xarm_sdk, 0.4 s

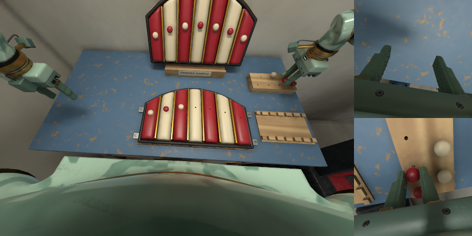R 544 -456 70, 1 -1 -100, 100 -1 1, 21. L 376 419 126, 0 0 -100, 0 -100 0, 68. Base. Head 3 66. Camera 156 3 471, 41 2 -91, 5 -100 0
right.set_servo_cartesian([544.2, -455.8, 70.1, 179.6, 0.7, 89.7])
right.set_gripper_position(166)
left.set_servo_cartesian([376.1, 418.6, 125.9, 180.0, -0.2, -0.2])
left.set_gripper_position(523)
base.move(0.0, 0.0, 0.0)
head.move(3.0, 65.9)

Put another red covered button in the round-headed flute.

right.set_servo_cartesian([527.8, -406.1, 119.1, 179.7, 0.6, 89.6])
right.set_gripper_position(0)
left.set_servo_cartesian([375.8, 418.8, 125.9, 180.0, -0.3, -0.2])
base.move(-0.1, -0.1, 0.0)
